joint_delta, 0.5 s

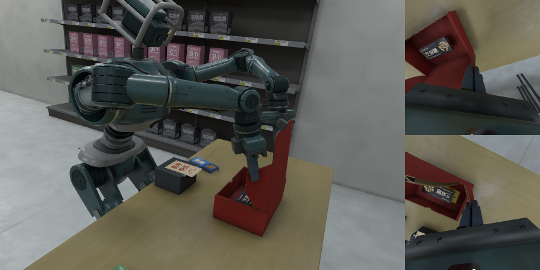R joints 111 35 -108 90 -79 71 15, 549 -146 193, 23 12 -97, 60 -80 5, 2. L joints 117 32 -117 89 -73 65 15, 549 137 192, 23 -12 -97, 60 80 4, 2. Torso joints 315. Base. Camera 710 -808 534, -41 84 -34, 88 47 9

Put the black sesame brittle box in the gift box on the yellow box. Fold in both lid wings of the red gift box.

R529487469596409471828498 L543478461594416453830498 B500500500
